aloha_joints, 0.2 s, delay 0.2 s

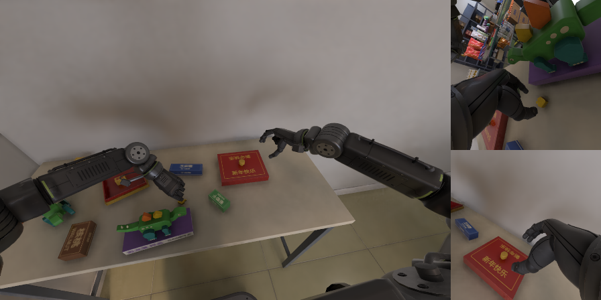R joints 26 75 -31 121 64 -37 41, 513 -252 188, 21 42 -88, 95 12 29, 53, tips 12 6 105, 20 72 106, 6 72 105, -8 34 55, -18 33 50. L joints 75 37 -93 86 119 -68 -107, 474 85 58, 17 -20 -97, 76 65 0, 20, tips 13 -17 104, 13 -62 105, 5 -37 62, -8 -34 56, -18 -33 50. Torso joints 762. Base. Camera 134 -19 586, 70 -15 -70, -21 -98 0
[1.305, 0.652, -1.618, 1.506, 2.071, -1.183, -1.864, 0.25, 0.013, -0.017, 0.104, 0.013, -0.062, 0.105, 0.005, -0.037, 0.062, -0.008, -0.034, 0.056, -0.018, -0.033, 0.050, 0.462, 1.302, -0.533, 2.105, 1.120, -0.650, 0.714, 0.66, 0.012, 0.006, 0.105, 0.020, 0.072, 0.106, 0.006, 0.072, 0.105, -0.008, 0.034, 0.055, -0.018, 0.033, 0.050, 0.762, 0.000, 0.000, 0.000]

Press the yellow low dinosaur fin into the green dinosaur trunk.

[1.242, 0.612, -1.626, 1.447, 2.046, -1.182, -1.947, 0.25, 0.013, -0.017, 0.104, 0.013, -0.063, 0.105, 0.005, -0.037, 0.062, -0.008, -0.034, 0.056, -0.018, -0.033, 0.050, 0.462, 1.302, -0.533, 2.104, 1.120, -0.650, 0.713, 0.65, 0.012, 0.006, 0.105, 0.020, 0.072, 0.106, 0.006, 0.072, 0.105, -0.009, 0.034, 0.055, -0.018, 0.033, 0.049, 0.762, 0.000, 0.000, 0.000]
